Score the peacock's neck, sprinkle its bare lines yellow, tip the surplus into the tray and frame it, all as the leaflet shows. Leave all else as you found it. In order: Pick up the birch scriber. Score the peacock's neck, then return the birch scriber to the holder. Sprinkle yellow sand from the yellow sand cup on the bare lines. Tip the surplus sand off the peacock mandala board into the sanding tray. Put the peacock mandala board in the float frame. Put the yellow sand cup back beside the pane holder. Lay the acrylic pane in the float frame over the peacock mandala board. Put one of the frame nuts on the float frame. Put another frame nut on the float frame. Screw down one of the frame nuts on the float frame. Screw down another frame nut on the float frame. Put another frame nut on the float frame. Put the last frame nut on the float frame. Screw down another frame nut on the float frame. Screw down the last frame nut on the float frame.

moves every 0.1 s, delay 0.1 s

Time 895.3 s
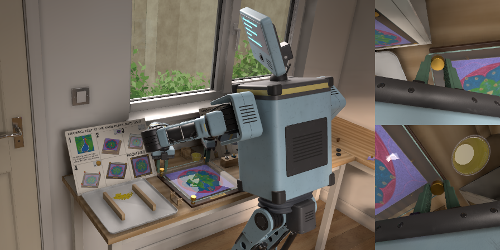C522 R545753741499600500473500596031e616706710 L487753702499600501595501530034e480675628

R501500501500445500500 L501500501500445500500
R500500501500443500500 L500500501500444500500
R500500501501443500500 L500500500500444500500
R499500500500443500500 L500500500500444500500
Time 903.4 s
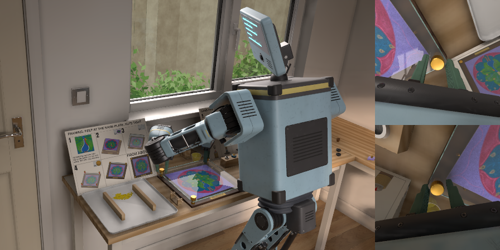C522 R545753741500600500482500402034e622696732 L487753702500600501400500507034e485686626

R499502501501445500500 L500501500500444500500
R500502500500445499500e499487512 L500501501500443500500e507509501
R502502502500446499500 L500501501500444500500
R502501503501446500500 L499501501500444501500
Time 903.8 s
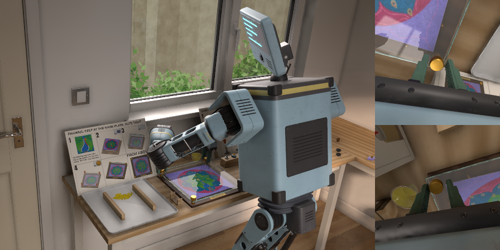C522 R545753740500600500567500426035e621690738 L487753702500600501436501423034e489691625

R501501502501446500500 L500501501500444501500
R500501501501445500500 L501501501500444500500
R500501501501446500500 L499501500500444500500
R500502502500446500500 L499501500500444500500e511510501
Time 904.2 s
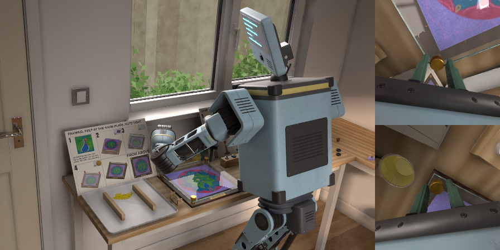C522 R545753741500600500600500497034e621686741 L487753702500600501513501401034e494697625

R501502503500445500500 L500501500500444500500
R500501503501446500500 L499501501500445500500
R500501501501445500500 L501502501499444500500
R499501501500449500500 L500502501499448500500
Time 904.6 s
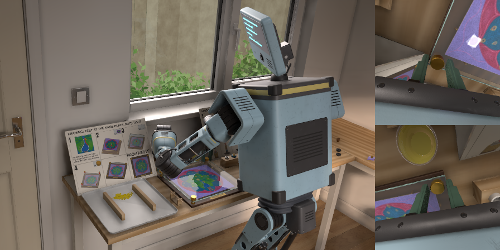C522 R546753741500600501572500570034e620682743 L487753702500600501582501443034e500702626

R500502499500468500500 L500501499500467500500e508507501
R501501499500488500500 L500502498500488501500
hold
L500501499499500500500
